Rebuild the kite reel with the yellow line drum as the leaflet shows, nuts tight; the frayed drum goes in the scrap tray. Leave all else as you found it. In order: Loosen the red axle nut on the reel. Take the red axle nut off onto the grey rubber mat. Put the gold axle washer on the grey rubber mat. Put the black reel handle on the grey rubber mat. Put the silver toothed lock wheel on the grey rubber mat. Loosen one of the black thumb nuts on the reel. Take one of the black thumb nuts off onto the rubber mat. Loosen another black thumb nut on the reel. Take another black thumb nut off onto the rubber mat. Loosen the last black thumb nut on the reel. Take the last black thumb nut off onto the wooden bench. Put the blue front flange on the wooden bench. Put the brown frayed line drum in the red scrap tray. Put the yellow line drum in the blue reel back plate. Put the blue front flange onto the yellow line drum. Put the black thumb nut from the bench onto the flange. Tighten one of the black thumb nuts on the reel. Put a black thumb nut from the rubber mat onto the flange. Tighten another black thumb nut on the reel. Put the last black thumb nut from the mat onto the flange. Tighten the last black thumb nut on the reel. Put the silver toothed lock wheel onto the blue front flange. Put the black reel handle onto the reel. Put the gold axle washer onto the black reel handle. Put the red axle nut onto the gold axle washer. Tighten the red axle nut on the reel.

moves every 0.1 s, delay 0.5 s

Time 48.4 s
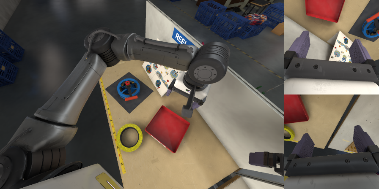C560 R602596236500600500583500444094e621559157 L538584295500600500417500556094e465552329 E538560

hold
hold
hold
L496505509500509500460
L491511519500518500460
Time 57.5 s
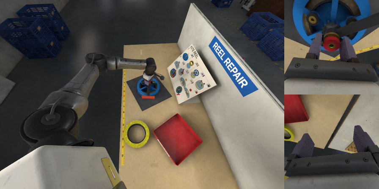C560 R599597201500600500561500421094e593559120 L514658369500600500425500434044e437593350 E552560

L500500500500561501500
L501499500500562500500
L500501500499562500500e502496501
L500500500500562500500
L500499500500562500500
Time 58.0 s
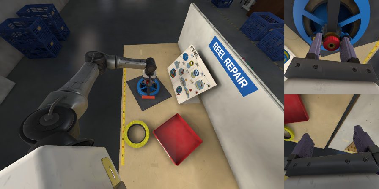C560 R599597201500600500561500421094e593559120 L514658369500600500404500528044e437591351 E552560

L500500500500561500500
L500500500500561500500e501496501
L500500500500562500500
L500500500500562500500
L500500500500561500500
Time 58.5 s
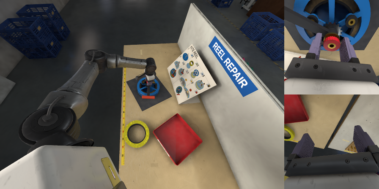C560 R599597201500600500561500421094e593559120 L514658369500600500483500598044e438589351 E552560

L500500500500561500500e501496501
L500500500500562500500
L500500500500562500500
L500500500500562500500
L500500500500561500500e501495501
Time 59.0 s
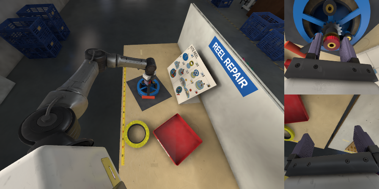C560 R599597201500600500561500421094e593559120 L514658369500600500581500559044e438588352 E552560

L500500500500548500500
L500500500500525500500
hold
hold
hold
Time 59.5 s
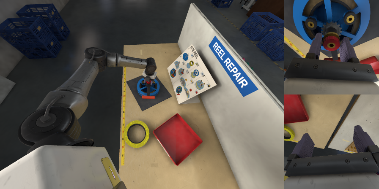C560 R599597201500600500561500421094e593559120 L514658369500600500583500444044e439586352 E552560

L500500501500500500460
L500500500500500500460
L500500500500500500460
hold
hold
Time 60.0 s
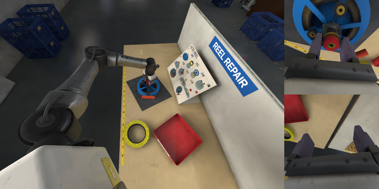C560 R599597201500600500561500421094e593559120 L514658369500600500561500421044e439586352 E552560

L500500500500500500463
hold
hold
L500500500500487500500
L500500500500464500500
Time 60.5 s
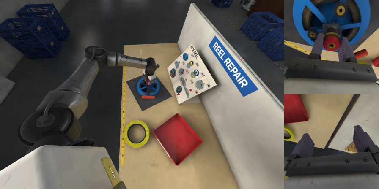C560 R599597201500600500561500421094e593559120 L514658369500600500561500420033e439586352 E552560

L500500500500446500500
L500500500500440500500e500500500
L500500500500439500500
L500500500500439500500
L500500500500439500500
L500500500500439500500
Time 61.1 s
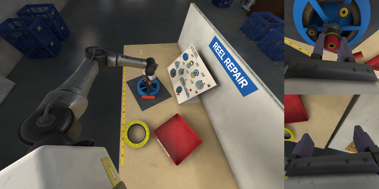C560 R599597201500600500561500421094e593559120 L514658369500600500577500436032e439586352 E552560

L500500500500439500500e500501500
L500500500500439500500
L500500500500439500500
L500500500500439500500
L500500500500439501500
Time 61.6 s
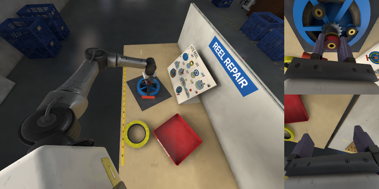C560 R599597201500600500561500421094e593559120 L514658369500600500587500549032e438588352 E552560

L500500500500439501500e501500500
L500500500500439501500
L500500500500439501500
L500500500500439501500
L500500500500439501500
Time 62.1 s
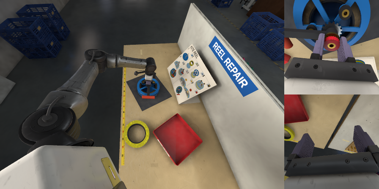C560 R599597201500600500561500421094e593559120 L514658369500600500496500600032e437590351 E552560

L500500500500439501500e502500500
L500500500500439501500
L500500500500439501500
L500500500500439501500
L500500500500439500500
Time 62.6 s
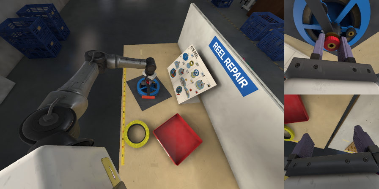C560 R599597201500600500561500421094e593559120 L514658369500600500414500552032e437590351 E552560

L500500500500439500500e499503499
L500500500500452500500
L500500500499475500500
hold
hold
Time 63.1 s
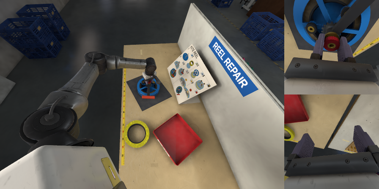C560 R599597201500600500561500421094e593559120 L514658369500600500415500447032e437592351 E552560

L500500500500501500512
hold
hold
hold
hold
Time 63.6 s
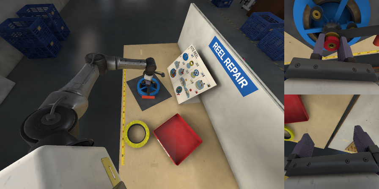C560 R599597201500600500561500421094e593559120 L514658369500600500465500406032e437593350 E552560

hold
L500500499500504500500
L500500499500524500500
L500500500500546500500
L500500501500558500500e502494502
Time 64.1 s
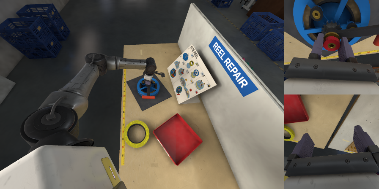C560 R599597201500600500561500421094e593559120 L514658369500600500464500407044e437593350 E552560

L500500500500561500500
L500499500500561500500
L500500500500561501500
L500500500500561500500
L501500500499561500500e502495501
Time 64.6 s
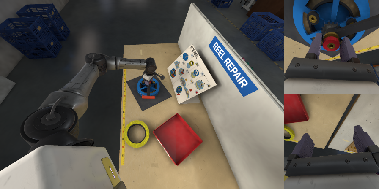C560 R599597201500600500561500421094e593559120 L514658369500600500428500431044e437592351 E552560

L500500500500561500500
L500499500500561500500
L500500500500561500500
L500500500500560500500e501496501
L500500500500560500500
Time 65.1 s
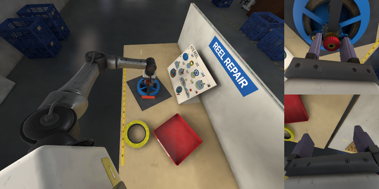C560 R599597201500600500561500421094e593559120 L514658369500600500402500522044e437591351 E552560

L500499500500561500500
L500500500500561500500
L500500500500561500500e501496501
L500500500500561500500
L500500500500561500500
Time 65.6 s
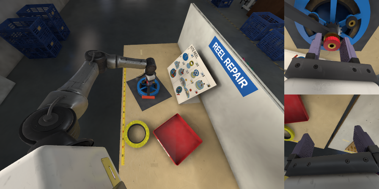C560 R599597201500600500561500421094e593559120 L514658369500600500475500597044e438590351 E552560

L500500500500561500500e501496501
L500500500500561500500
L500500501500560500500
L500500500500560500500
L500501500500561500500e502495501
